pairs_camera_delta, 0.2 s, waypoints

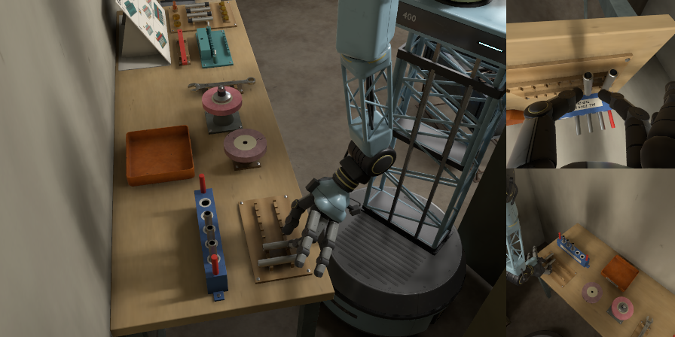R 96 161 1213, -62 71 33, 18 54 -82, 26, tips 0 -26 176, 30 124 157, 0 24 178, -30 125 157. Camera 1884, -1 -71 -71

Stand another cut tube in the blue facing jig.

position x=+13 y=+5 z=+12 rotation rx=+0.9 ry=+0.0 rz=+0.2 grip=-1 thumb thumb_x=+0 thumb_y=+0 thumb_z=+0 index index_x=+0 index_y=+0 index_z=+0 middle middle_x=+0 middle_y=-1 middle_z=+0 ring ring_x=+0 ring_y=+0 ring_z=+0
